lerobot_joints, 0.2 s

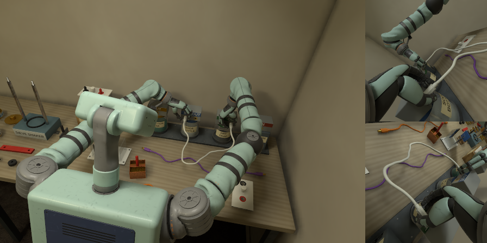R joints 106 58 -68 49 141 -119 -43, 672 -333 153, 13 -45 -88, -11 88 -46, 24, tips 13 21 105, 20 57 105, 5 58 105. L joints 100 19 -43 46 125 -75 -33, 662 -114 152, 7 -36 -93, -1 93 -36, 23, tips 13 -21 104, 20 -58 105, 6 -57 105. Torso joints 113. Base. Camera -234 -238 850, 77 11 -62, 20 -98 7
{"right_j1.pos": 106.0, "right_j2.pos": 58.0, "right_j3.pos": -68.2, "right_j4.pos": 48.7, "right_j5.pos": 140.7, "right_j6.pos": -118.9, "right_j7.pos": -43.2, "right_grip.pos": 29, "right_thumb_x.pos": 12.9, "right_thumb_y.pos": 21.3, "right_thumb_z.pos": 104.5, "right_index_x.pos": 19.7, "right_index_y.pos": 57.2, "right_index_z.pos": 105.3, "right_middle_x.pos": 5.0, "right_middle_y.pos": 57.8, "right_middle_z.pos": 105.1, "left_j1.pos": 99.9, "left_j2.pos": 19.2, "left_j3.pos": -42.7, "left_j4.pos": 45.6, "left_j5.pos": 125.2, "left_j6.pos": -75.3, "left_j7.pos": -32.6, "left_grip.pos": 29, "left_thumb_x.pos": 12.5, "left_thumb_y.pos": -21.4, "left_thumb_z.pos": 104.3, "left_index_x.pos": 19.7, "left_index_y.pos": -57.5, "left_index_z.pos": 105.0, "left_middle_x.pos": 5.8, "left_middle_y.pos": -57.3, "left_middle_z.pos": 105.0, "t1.pos": 113.4, "forward.pos": 0.0, "left.pos": 0.0, "turn_left.pos": 0.0}

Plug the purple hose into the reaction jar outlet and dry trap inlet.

{"right_j1.pos": 107.9, "right_j2.pos": 60.1, "right_j3.pos": -68.5, "right_j4.pos": 51.7, "right_j5.pos": 143.5, "right_j6.pos": -121.5, "right_j7.pos": -39.4, "right_grip.pos": 36, "right_thumb_x.pos": 12.8, "right_thumb_y.pos": 18.2, "right_thumb_z.pos": 104.5, "right_index_x.pos": 19.7, "right_index_y.pos": 60.3, "right_index_z.pos": 105.3, "right_middle_x.pos": 4.9, "right_middle_y.pos": 60.7, "right_middle_z.pos": 105.1, "left_j1.pos": 100.7, "left_j2.pos": 22.0, "left_j3.pos": -44.0, "left_j4.pos": 50.9, "left_j5.pos": 125.7, "left_j6.pos": -74.9, "left_j7.pos": -28.0, "left_grip.pos": 37, "left_thumb_x.pos": 12.5, "left_thumb_y.pos": -17.5, "left_thumb_z.pos": 104.3, "left_index_x.pos": 19.7, "left_index_y.pos": -60.5, "left_index_z.pos": 105.0, "left_middle_x.pos": 5.8, "left_middle_y.pos": -60.4, "left_middle_z.pos": 105.0, "t1.pos": 113.4, "forward.pos": 0.0, "left.pos": 0.0, "turn_left.pos": 0.0}
